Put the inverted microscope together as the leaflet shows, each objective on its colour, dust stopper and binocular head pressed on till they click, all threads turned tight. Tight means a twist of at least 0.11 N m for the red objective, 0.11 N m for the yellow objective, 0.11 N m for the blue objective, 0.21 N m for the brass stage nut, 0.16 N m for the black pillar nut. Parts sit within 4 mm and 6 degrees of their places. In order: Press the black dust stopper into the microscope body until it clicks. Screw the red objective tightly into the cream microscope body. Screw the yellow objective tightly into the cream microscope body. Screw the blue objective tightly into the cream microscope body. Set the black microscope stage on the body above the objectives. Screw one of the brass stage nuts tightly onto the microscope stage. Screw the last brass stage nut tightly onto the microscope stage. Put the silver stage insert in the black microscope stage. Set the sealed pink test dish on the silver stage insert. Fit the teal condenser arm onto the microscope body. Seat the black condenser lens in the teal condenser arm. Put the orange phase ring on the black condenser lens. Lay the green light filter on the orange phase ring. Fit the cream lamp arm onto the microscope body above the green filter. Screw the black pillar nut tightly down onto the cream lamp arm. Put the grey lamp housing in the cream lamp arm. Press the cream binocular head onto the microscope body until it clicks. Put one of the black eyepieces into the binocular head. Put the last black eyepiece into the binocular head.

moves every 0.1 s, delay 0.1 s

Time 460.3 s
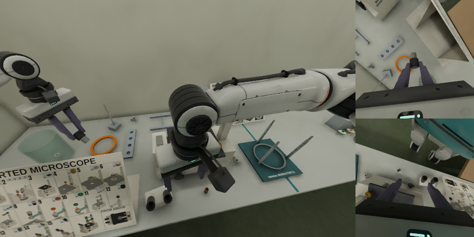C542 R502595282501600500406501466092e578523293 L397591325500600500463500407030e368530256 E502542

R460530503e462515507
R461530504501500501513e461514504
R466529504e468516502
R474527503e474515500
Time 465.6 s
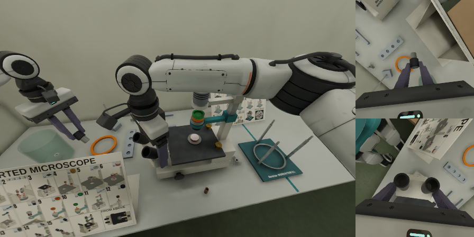C542 R479588306500600500444500583104e553522295 L397591325500600500463500407030e368530256 E502542

R501501541501525500500
R501504531501518500500
R500509518501510500500
R499513506
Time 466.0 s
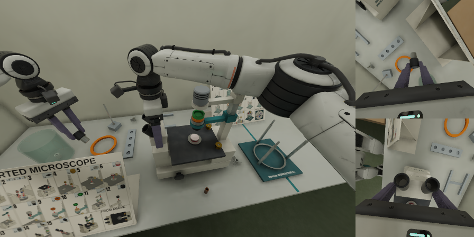C542 R479588324500600500480500598104e548523295 L397591325500600500463500407030e368530256 E502542

R500509501501500500500
R501502500
hold
R500499500
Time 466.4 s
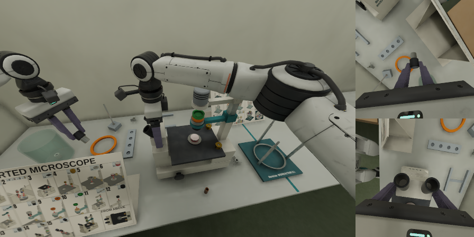C542 R479592325500600501483500598104e548526295 L397591325500600500463500407030e368530256 E502542

hold
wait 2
R500500499
R500502499
R500503500e500499500
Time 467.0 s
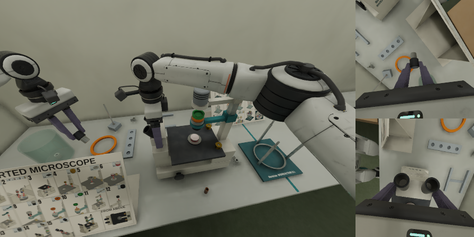C542 R479592325500600501482500598104e548526295 L397591325500600500463500407030e368530256 E502542

R500503500e500499500
R499503499
R499504499
R500504500
